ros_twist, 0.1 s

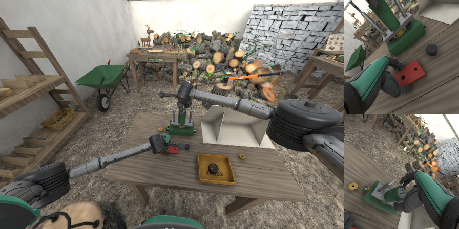R 613 -3 174, 1 -6 -100, 100 -2 1, 59, tips 15 10 125, 23 84 126, 6 84 125, -10 40 65, -21 40 59. L 463 76 14, 0 0 -100, -100 4 0, 47, tips 15 -18 124, 24 -80 125, 6 -80 125, -10 -40 62, -21 -40 56. Base. Head 5 40. Camera 101 8 610, 74 7 -67, 9 -100 0

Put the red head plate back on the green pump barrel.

right_twist: {linear: {x: 0.001, y: 0.000, z: 0.013}, angular: {x: 0.00, y: 0.00, z: 0.00}}
right_gripper: {position: 0.059}
right_thumb: {thumb_x: 0.000, thumb_y: 0.000, thumb_z: 0.000}
right_index: {index_x: 0.000, index_y: 0.000, index_z: 0.000}
right_middle: {middle_x: 0.000, middle_y: 0.000, middle_z: 0.000}
right_ring: {ring_x: 0.000, ring_y: 0.000, ring_z: 0.000}
right_little: {little_x: 0.000, little_y: 0.000, little_z: 0.000}
left_twist: {linear: {x: 0.000, y: 0.000, z: 0.000}, angular: {x: 0.00, y: 0.00, z: 0.00}}
left_gripper: {position: 0.033}
left_thumb: {thumb_x: 0.000, thumb_y: 0.000, thumb_z: 0.000}
left_index: {index_x: 0.000, index_y: 0.000, index_z: 0.000}
left_middle: {middle_x: 0.000, middle_y: 0.000, middle_z: 0.000}
left_ring: {ring_x: 0.000, ring_y: 0.000, ring_z: 0.000}
left_little: {little_x: 0.000, little_y: 0.000, little_z: 0.000}
cmd_vel: {linear: {x: 0.000, y: 0.000}, angular: {z: 0.00}}
head: {pan: 0.00, tilt: 0.00}
